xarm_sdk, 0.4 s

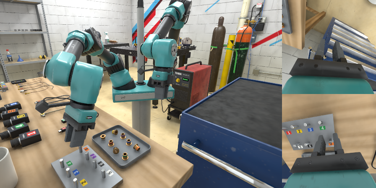R 837 -349 946, 22 -29 -93, -80 -59 -1, 25. L 651 -28 991, 14 -9 -99, -72 68 -16, 25. Camera 1264 -222 1250, -92 16 -37, 17 99 0
right.set_servo_cartesian([837.1, -349.3, 945.7, -179.6, -21.6, -53.7])
right.set_gripper_position(228)
left.set_servo_cartesian([651.1, -27.8, 990.9, -170.7, 1.7, -132.9])
left.set_gripper_position(229)

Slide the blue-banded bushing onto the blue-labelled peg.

right.set_servo_cartesian([835.2, -346.6, 940.3, -179.9, -21.2, -53.1])
left.set_servo_cartesian([651.2, -27.6, 990.9, -170.7, 1.7, -132.8])
